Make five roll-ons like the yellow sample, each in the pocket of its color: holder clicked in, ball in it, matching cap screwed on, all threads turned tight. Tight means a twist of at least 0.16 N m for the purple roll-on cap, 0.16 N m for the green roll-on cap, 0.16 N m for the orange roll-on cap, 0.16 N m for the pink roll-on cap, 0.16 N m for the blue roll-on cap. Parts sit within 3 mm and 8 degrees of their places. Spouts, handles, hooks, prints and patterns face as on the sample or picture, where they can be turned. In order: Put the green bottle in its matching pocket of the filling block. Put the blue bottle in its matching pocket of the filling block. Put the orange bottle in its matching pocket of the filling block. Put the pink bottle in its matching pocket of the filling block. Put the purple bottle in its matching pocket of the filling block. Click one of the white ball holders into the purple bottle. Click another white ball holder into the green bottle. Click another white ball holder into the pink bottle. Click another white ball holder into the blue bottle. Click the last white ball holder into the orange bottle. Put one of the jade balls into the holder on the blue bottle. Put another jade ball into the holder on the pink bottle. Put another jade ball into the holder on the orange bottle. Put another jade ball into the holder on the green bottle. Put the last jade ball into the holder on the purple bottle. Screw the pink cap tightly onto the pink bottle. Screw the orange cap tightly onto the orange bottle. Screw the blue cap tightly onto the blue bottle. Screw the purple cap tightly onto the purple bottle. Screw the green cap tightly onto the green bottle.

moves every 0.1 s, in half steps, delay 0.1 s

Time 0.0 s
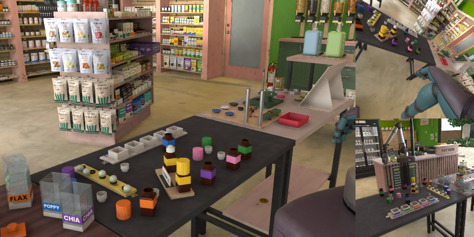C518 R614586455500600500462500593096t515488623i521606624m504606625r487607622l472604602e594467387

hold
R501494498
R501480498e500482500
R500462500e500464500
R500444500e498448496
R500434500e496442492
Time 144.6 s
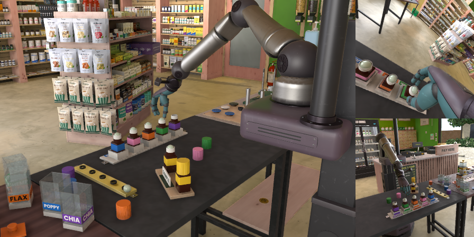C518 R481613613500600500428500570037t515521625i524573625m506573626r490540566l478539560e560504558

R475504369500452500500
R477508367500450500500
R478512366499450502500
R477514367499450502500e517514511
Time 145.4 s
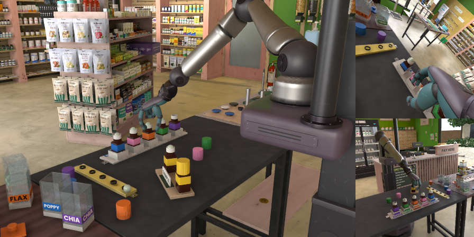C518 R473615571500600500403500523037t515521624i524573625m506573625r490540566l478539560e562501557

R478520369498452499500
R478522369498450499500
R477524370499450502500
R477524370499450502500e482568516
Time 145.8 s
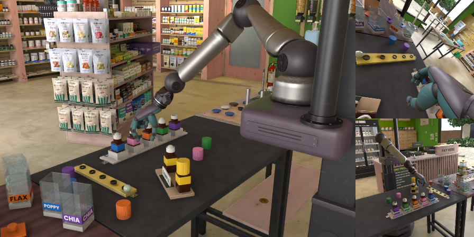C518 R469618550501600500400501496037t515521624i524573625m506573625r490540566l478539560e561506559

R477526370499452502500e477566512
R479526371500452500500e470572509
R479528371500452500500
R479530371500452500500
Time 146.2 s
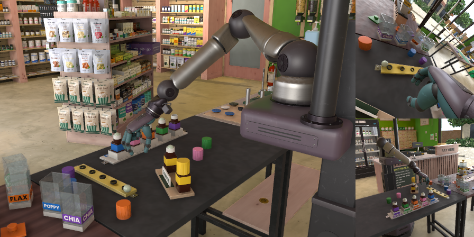C518 R465623530500600500405500469037t515521624i524573625m506573625r490540566l478539560e557516561

R479534371500452500500
R479538377499452502500
R484538394499452502500
R489536416499454502500
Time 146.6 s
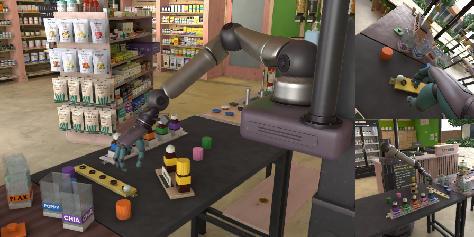C518 R462628509500600500417500444037t515521624i524573625m506573625r490540566l478539560e549527560

R493526448500466500500
R499514473
hold
hold
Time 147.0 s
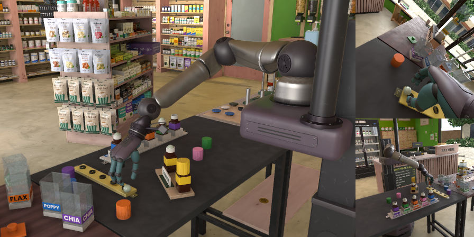C518 R460633499500600500430500428037t515521624i524573625m506573625r490540566l478539560e544538559

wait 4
R502500501
hold
hold
R502498501
hold
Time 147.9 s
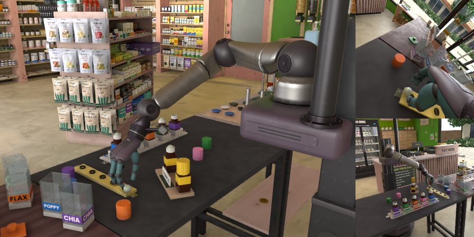C518 R460633498500600500431500428037t515521624i524573625m506573625r490540566l478539560e544539558

hold
R503520500t500505500i500495500m500495500e503526500
R504540498e500538497
R504544498t500505500i500495500m500495500e498540496
R503534500t499504500i500495500m500495500e500528497
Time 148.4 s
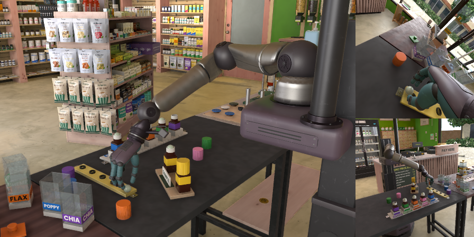C518 R460637499500600500431500428029t516525624i524568625m506569625r490540566l478539560e545542558

R503520500t499504500i500496500m500496500e495514496
Rt500501500i500499500m500499500e497508497
Rt501506499i500498499m500498499r500500498l501500498
Rr500500497
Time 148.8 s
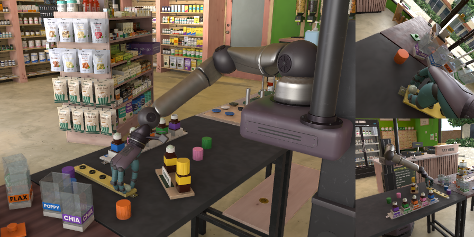C518 R460641499500600500431500428023t515528625i524565625m506565625r490540566l478539560e544545558

Ri499497499m500497499l501500497
Rt500504499r500500497
R503494503500502500500r500500497l500500498
R508478522500510500500i500497500l500500498
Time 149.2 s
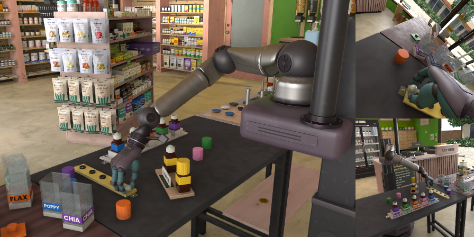C518 R460641499500600500431500428020t515529624i523565625m506564625r490540563l479539557e544545558

R515460548500522500500r500501498l500501498
R524450584500532500500
R533448612500538500500
R539454630500540500500e590450532
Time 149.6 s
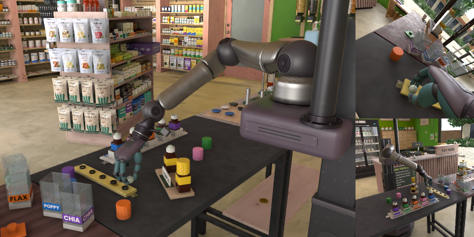C518 R462635507500600500423500437020t515529624i524564625m506564625r490541560l479540554e548538560

R539456638500542500500e595460529
R541460642500542500500e590464522
R541462642500542500500
R541466642500542500500
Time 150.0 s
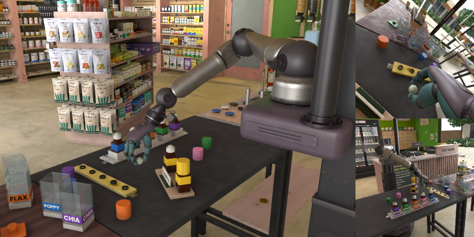C518 R468628529500600500410500456020t515529624i524564625m506564625r490541560l479540554e562531565

R540468644500542500500
R540468644500542500500e570478506
R540470644500542500500e569486504
R542470645500542500500
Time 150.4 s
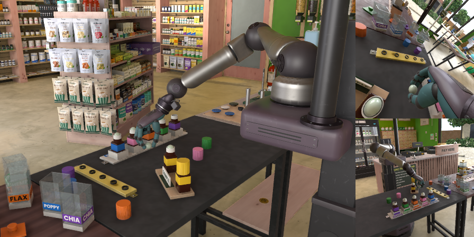C518 R474623553500600500402500478020t515529624i524564625m506564625r490541560l479540554e574525567

R542470645500542500500
R542472645500542500500
R540474644502542501500
R541474642503542500500e527496499
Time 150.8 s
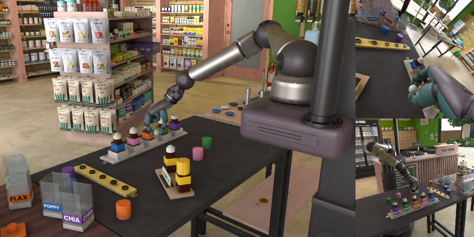C518 R480619576500600499400500502020t515529624i524564625m506564625r490541560l479540554e583524567

R541474642501542498500e521502499
R542474645501542498500e514500499
R540474644500542500500
R540476644502542501500
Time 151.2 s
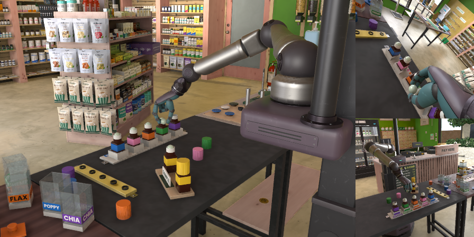C518 R487615600500600500403500525020t515529624i524564625m506564625r490541560l479540554e587523567

R540480644502542501500
R540490644500542500500
R539502638500542500500e469540506
R533514620501542498500
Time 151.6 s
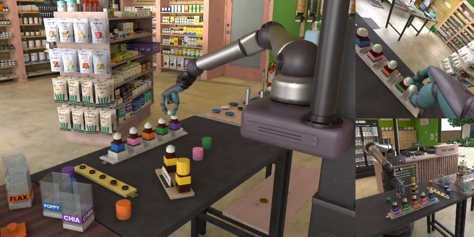C518 R492613623500600499412500547020t515529624i524564625m506564625r490541560l479540554e586525567

R528524595503540500500
R517528561503528500500
R510530529
R505522509
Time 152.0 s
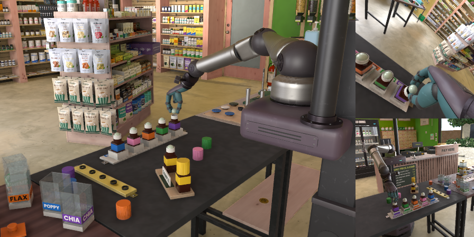C518 R496617638500600499422500563020t515529624i524564625m506564625r490541560l479540554e580530567

hold
hold
hold
hold
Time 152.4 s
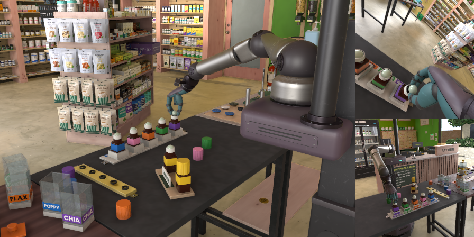C518 R497619639500600500423500564020t515529624i524564625m506564625r490541560l479540554e579532568

hold
R500498497
R498498496
hold
R499496494
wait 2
R500498497
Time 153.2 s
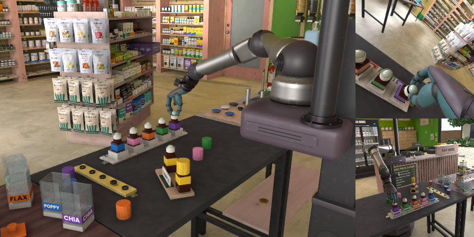C518 R497619639500600500423500564020t515529624i524564625m506564625r490541560l479540554e579532568

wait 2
R501496498t500502500i500499500m500499500
R501492498t500499500i500499500m500499500
R500478497t500498500i500502500m500502500
R500466497t500498500i500503500m500503500
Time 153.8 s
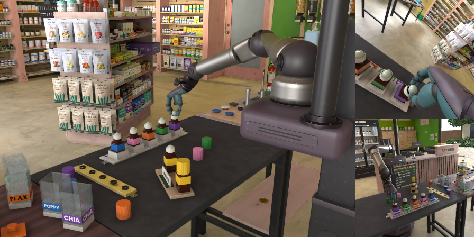C518 R497618639500600500423500564022t515528625i524564626m506564625r490541560l479540554e579532568

R501468496
Rm500501500r500500501l500500501
R501492496r500500502l500500502
Rm500501500r500500503l500500503
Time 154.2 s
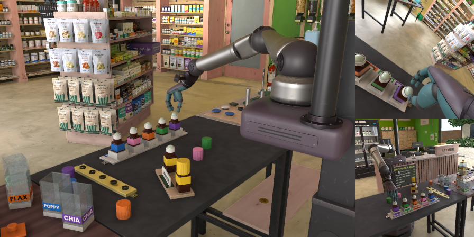C518 R496614639500600500423500564026t515526624i524567626m507567625r490541560l479540555e580529567

Rr500501503
Rr500500502
Rt500506500i500494500m500495500r500499503l500499503
Rm500495500
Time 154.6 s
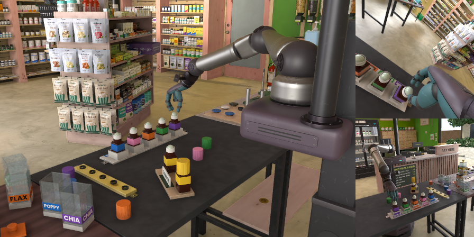C518 R496614639500600500423500564026t515526624i524567626m507568625r490541564l478540557e580528567

R501500498i500494500m500495500
R501502498t500505500i500494500m500495500
R500504497t500504500i500494500m500495500
R500504497t500505500i500494500m500495500
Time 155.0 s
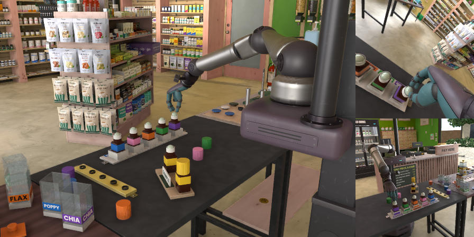C518 R497614639500600500423500564012t515533625i524559626m507561625r490540566l478539560e580529567

R500508497t500505500i500493500m500495500
R500522497t500505500i500494500m500495500
R500538497t500505500m500495500
R501548496t500505500m500495500
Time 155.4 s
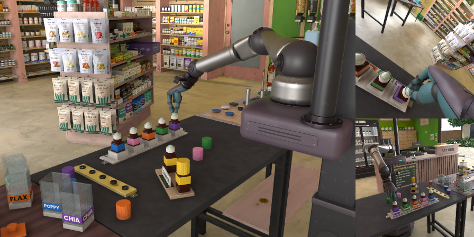C518 R496616639500600500423499564000t515538625i524552626m507555625r490540566l478539560e579530567

R502550494t501508497i498494498m499497499l501500499
R504544493r500500499l501500498
Rr500501498
Rl500500498
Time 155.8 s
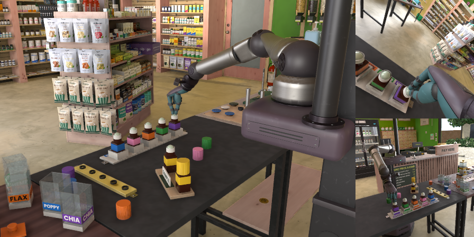C518 R496618639499600501424498565000t515538625i524549625m506555625r490540565l479539559e578532567

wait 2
R502522494t501505498i500500499m501500499
R503500490497498497500t501493500i501512502m501511501r500500501l500500501
R506472479497488497500t500479500i501526501m501523501r500500502l500500502e530482498
R513448465498476499500t500474501i501528500m500519501
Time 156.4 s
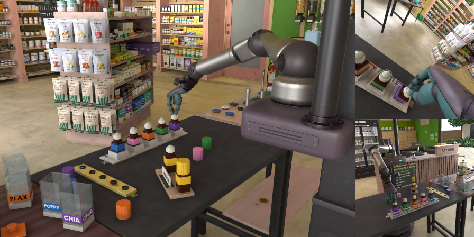C518 R496618639500600500423500564006t515537624i524555626m506560625r491541564l479539558e578532567

R525442435502462501500t500478500i499521498m500517500r499499501
R537460404502450501500t500490500i499511499
R543488381500444500500
R544506373500440500500i500501500
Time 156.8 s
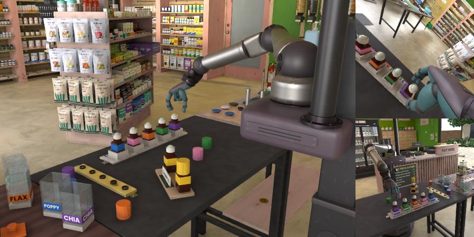C518 R500611628500600500412500547054t515512624i524581626m507581626r490540566l479539559e589527567

R545516369500438500500e595528485
R545524369499438502500e589540483
R547530370499438502500e579550482
R545536372497438500500e570550480
